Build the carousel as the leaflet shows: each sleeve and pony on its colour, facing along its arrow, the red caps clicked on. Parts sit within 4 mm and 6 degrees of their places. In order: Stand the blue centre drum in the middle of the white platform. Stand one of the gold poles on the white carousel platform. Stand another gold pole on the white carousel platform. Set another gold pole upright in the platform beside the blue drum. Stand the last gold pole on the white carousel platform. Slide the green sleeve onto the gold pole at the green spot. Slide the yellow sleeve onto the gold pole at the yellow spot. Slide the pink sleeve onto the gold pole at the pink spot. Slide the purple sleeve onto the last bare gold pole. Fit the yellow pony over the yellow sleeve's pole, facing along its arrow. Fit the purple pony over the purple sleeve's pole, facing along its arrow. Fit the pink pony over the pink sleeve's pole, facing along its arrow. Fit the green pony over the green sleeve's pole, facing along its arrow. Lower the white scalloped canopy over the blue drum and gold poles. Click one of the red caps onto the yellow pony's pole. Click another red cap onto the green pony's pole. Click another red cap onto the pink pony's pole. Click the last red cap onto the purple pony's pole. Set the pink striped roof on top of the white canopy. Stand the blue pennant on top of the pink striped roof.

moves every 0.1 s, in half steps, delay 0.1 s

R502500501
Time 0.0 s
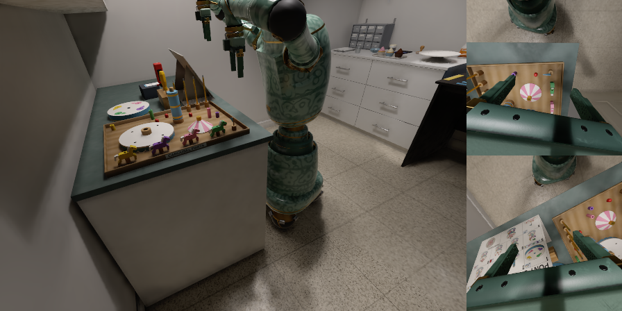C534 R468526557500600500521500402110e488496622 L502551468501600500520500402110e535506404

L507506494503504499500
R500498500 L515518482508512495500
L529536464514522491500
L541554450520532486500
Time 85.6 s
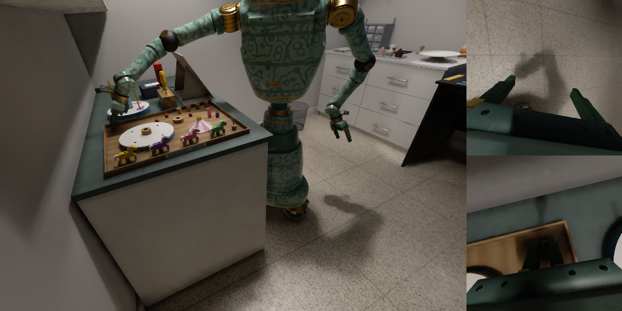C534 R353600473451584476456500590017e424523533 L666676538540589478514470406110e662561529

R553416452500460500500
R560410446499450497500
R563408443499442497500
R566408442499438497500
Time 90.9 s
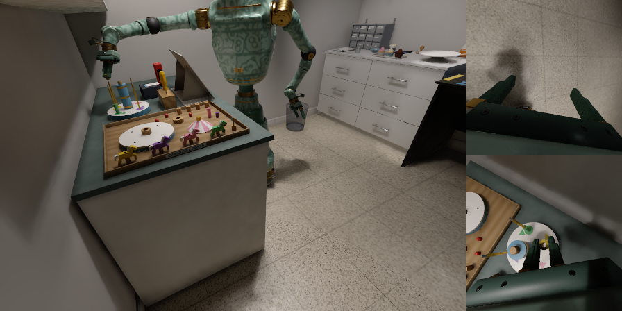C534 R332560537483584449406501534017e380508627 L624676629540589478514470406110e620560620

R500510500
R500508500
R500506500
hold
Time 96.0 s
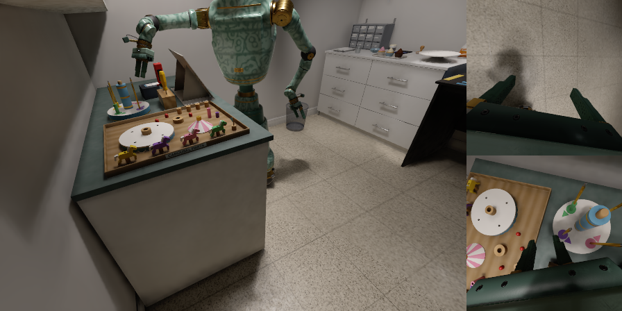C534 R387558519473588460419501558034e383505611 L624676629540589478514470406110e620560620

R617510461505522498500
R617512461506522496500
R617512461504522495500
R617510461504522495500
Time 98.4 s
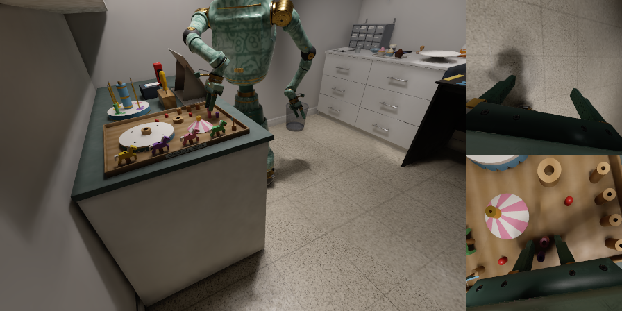C534 R467597494468593485457500590040e448524562 L624676629540589478514470406110e620561620

R500500500
hold
R502500501500500500495
hold
R500498500500500500495
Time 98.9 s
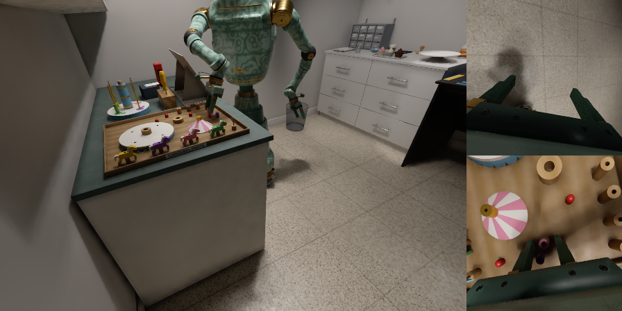C534 R467598494468593484457500590035e448525562 L624676629540589478514470406110e620560620

hold
R500498500500500500495
hold
R499500502500500500495
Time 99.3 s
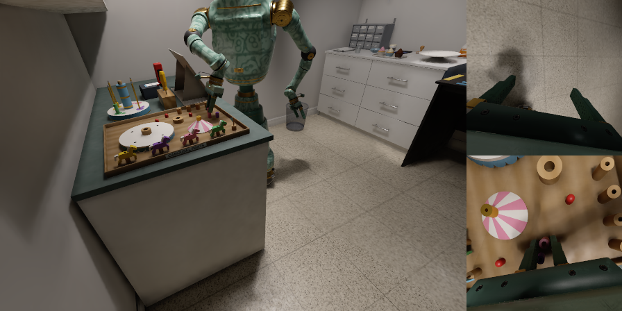C534 R467598494468593484457500590025e448525562 L624676629540589478514470406110e620561620

hold
R500500500500500500495
hold
R500500500500500500495
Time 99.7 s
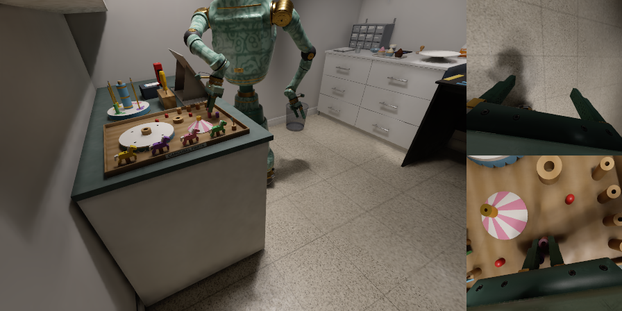C534 R467598494468593484457500590017e448525562 L624676629540589478514470406110e620561620

hold
R499496502
R499476502
R500448500500498500500
R495416502500496500500
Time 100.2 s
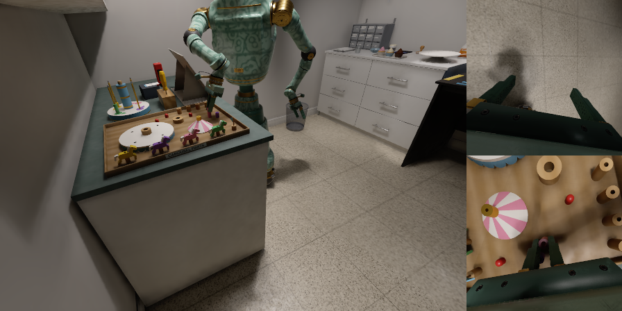C534 R467595494468593484457500590017e446521561 L624676629540589478514470406110e620561620

R486396507500494500500
R467392517500492500500
R450398527503492499500
R428416540503490499500
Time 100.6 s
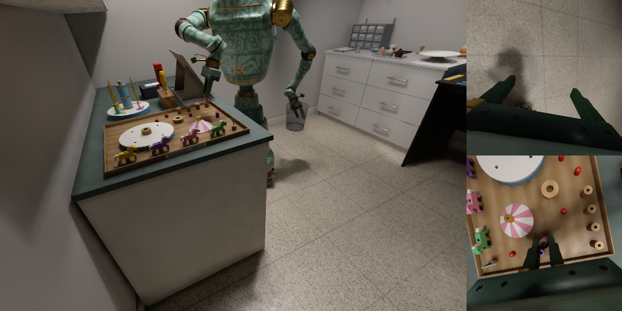C534 R464577496468593482453501588017e437511561 L624676629540589478514470406110e620561620

R411438548502488501500
R398462556500486500500
R394478559500486500500
R392484560502486501500
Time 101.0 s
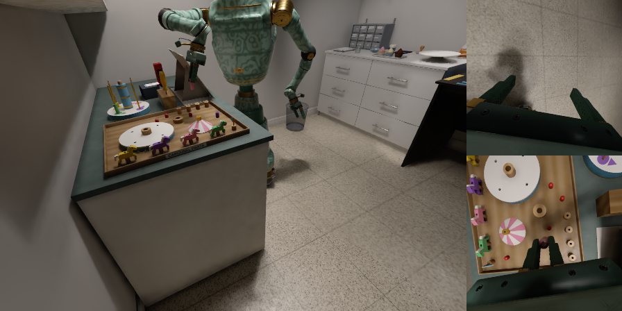C534 R447563505470593479445501584017e416500570 L624676629540589478514470406110e620561620

R392486558502486501500
R392486558503484499500
R394488559500484500500
R393486560500484500500
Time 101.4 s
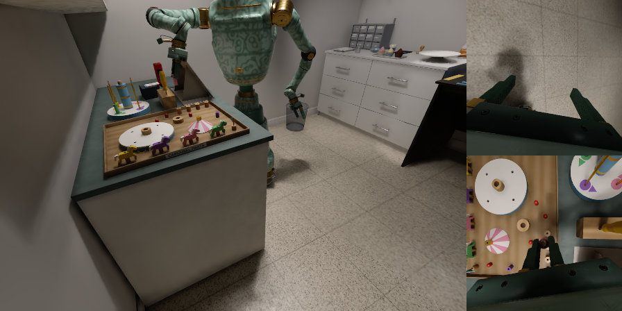C534 R422560518473593476435501576017e393497593 L624676629540589478514470406110e620561620

R393486560502486501500
R394486559502486501500
R395486557500486500500
R394488559500486500500
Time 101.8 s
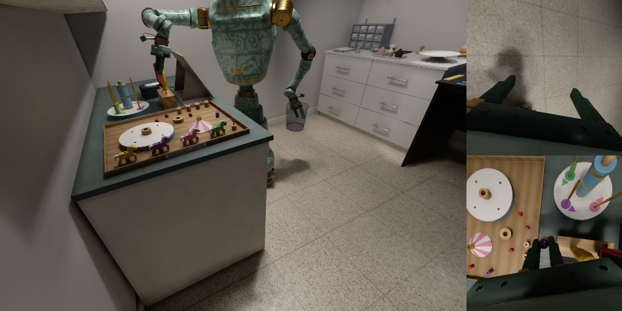C534 R403557529475593473428500569017e385497608 L624676629540589478514470406110e620561620

R394486559500486500500
R396486559500488500500
R397486557500490500500
R397486557500492500500
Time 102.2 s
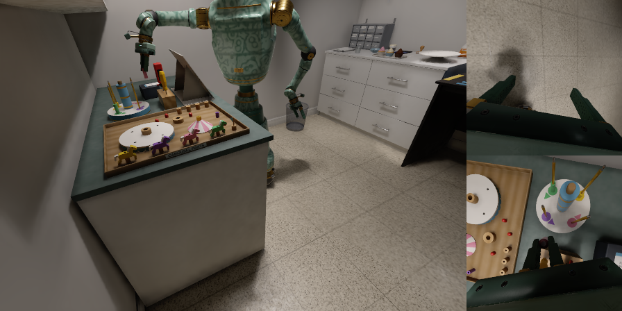C534 R378554542478593471421501561016e379500633 L624676629540589478514470406110e620561620

R403488553499492502495
R422490544
R446492532500496500500
R472496517
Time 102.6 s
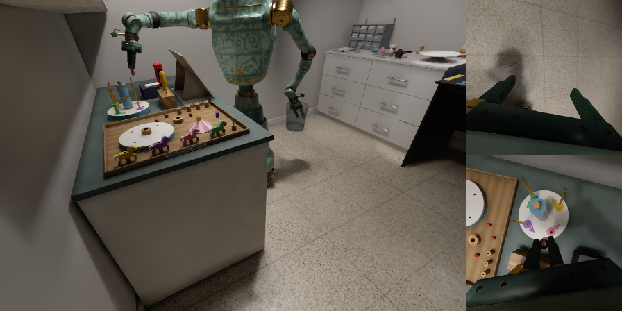C534 R361552551480593469418501557016e379501641 L624676629540589478514470406110e620561620

hold
hold
hold
hold
hold
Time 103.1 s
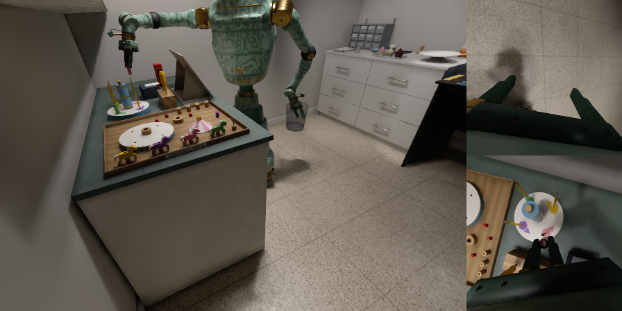C534 R357552553480593469417501556016e379501643 L624676629540589478514470406110e620561620

R499500491
R499502482499500502500
R497508481
R497512486499502502500
R499512493
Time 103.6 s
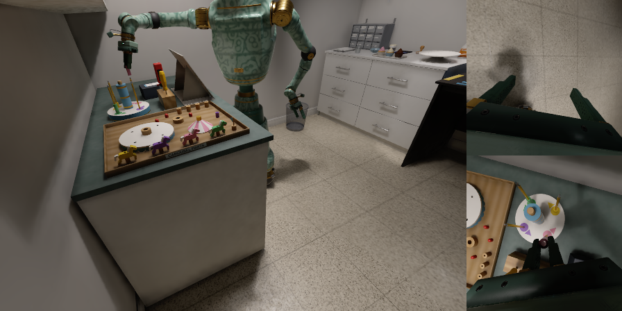C534 R357553550479593469418501557016e379501639 L624676629540589478514470406110e620561620

R501510498499500502500
R502510501
R502510501
R500506500
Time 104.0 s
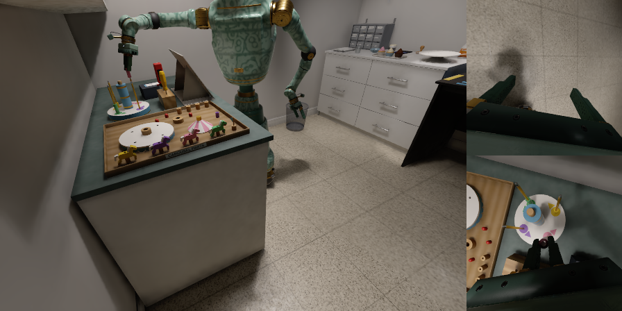C534 R357556550478592469418500557016e379502639 L624676629540589478514470406110e620560620

R500502500
hold
hold
R500506500
R500516500
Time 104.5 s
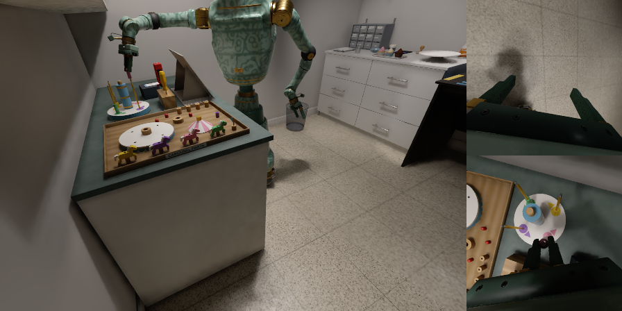C534 R357556550478592469418500557016e379502639 L624676629540589478514470406110e620561620

R500524500
R500530500
R502540501
R500548500e500504496
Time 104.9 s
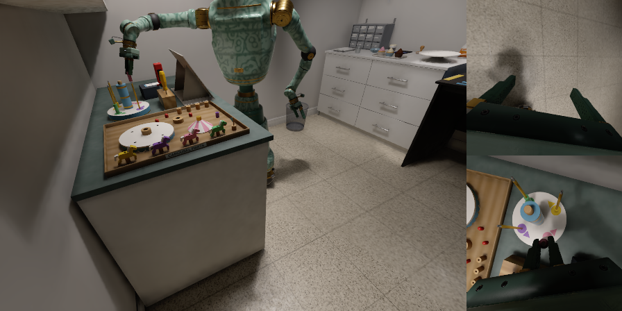C534 R357561550479593469418500557016e379503639 L624676629540589478514470406110e620561620

R499558502
R499566502
R501572503
R500570500
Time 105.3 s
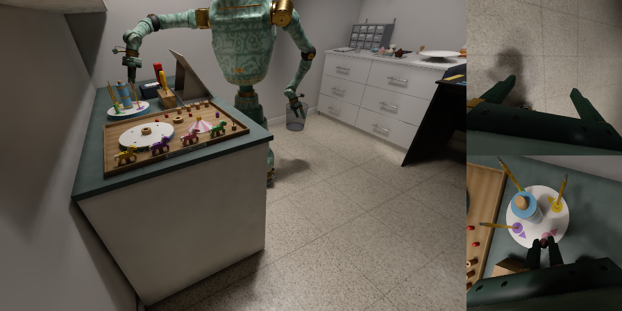C534 R357575550479593469418500557016e379506636 L624676629540589478514470406110e620561620

R500566500
R499560502
R499548502
R500534500
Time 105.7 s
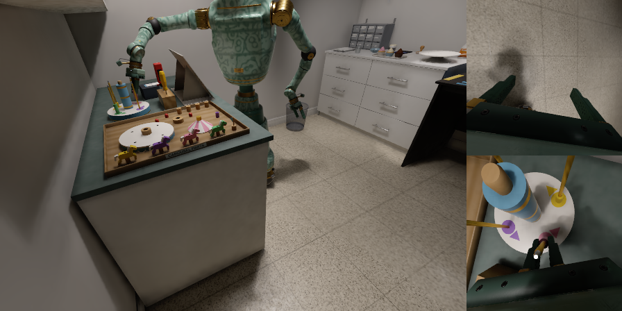C534 R357587550479593469418500557016e379509634 L624676629540589478514470406110e620561620

R500518500
hold
hold
hold
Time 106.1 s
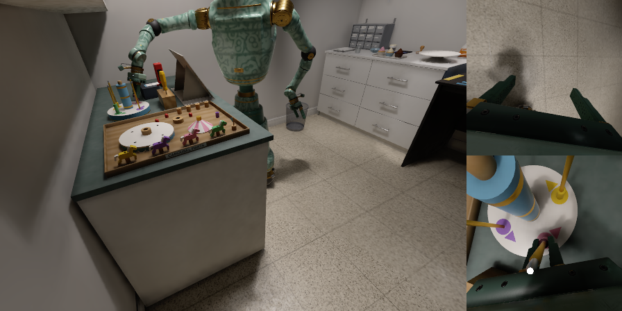C534 R357592550479592468418501557016e379511632 L624676629540589478514470406110e620560620

R500500500500500500518
R500496500
R500478500
R500458500
